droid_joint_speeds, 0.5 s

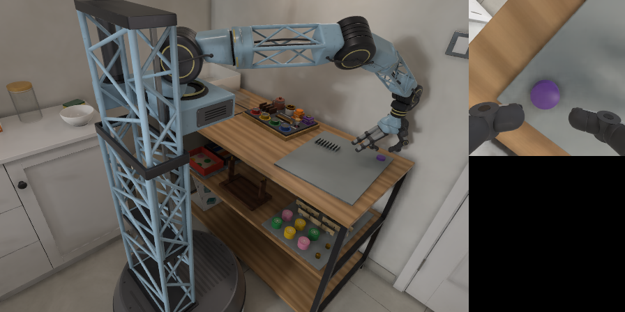R joints 41 81 36 51 -42 59 -143, 854 -396 834, 0 1 -100, -70 72 1, 44, tips 0 -35 158, 30 124 157, 0 32 160, -30 125 157. Torso joints 635. Base. Camera -413 -721 1499, 59 59 -55, 73 -68 5

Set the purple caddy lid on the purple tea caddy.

[-0.01, 0.04, -0.01, -0.04, 0.00, -0.01, -0.01, 0.71, 0.000, 0.000, 0.000, 0.000, 0.000, 0.000, 0.000, 0.000, 0.000, 0.000, 0.000, 0.000, 0.000, 0.000, 0.000, 0.000]
